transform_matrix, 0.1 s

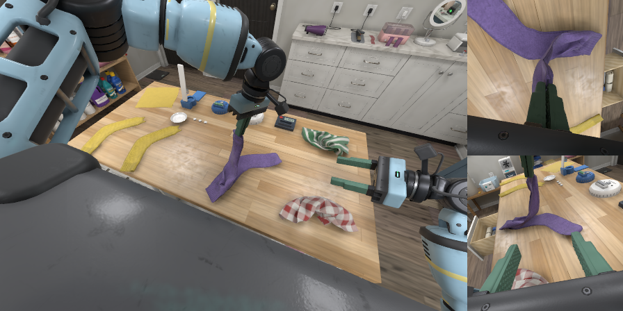R 464 -142 1017, 17 92 -34, 98 -18 -2, 68. L 494 150 1028, -15 20 -97, -86 45 23, 2. Base. Head 22 52. Camera 139 28 1384, 57 23 -79, 38 -93 0
right matrix: 0.079 0.983 0.165 0.464 0.334 -0.182 0.925 -0.142 0.939 -0.017 -0.343 1.017; gripper: 0.068
left matrix: -0.486 -0.860 -0.154 0.494 -0.868 0.455 0.201 0.150 -0.103 0.231 -0.967 1.028; gripper: 0.002
base: 0.000 0.000 0.000
head: 0.384 0.907

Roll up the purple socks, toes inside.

right matrix: 0.079 0.983 0.165 0.464 0.334 -0.182 0.925 -0.143 0.939 -0.018 -0.343 1.017
left matrix: -0.486 -0.860 -0.154 0.495 -0.868 0.454 0.201 0.150 -0.103 0.232 -0.967 1.028; gripper: 0.000
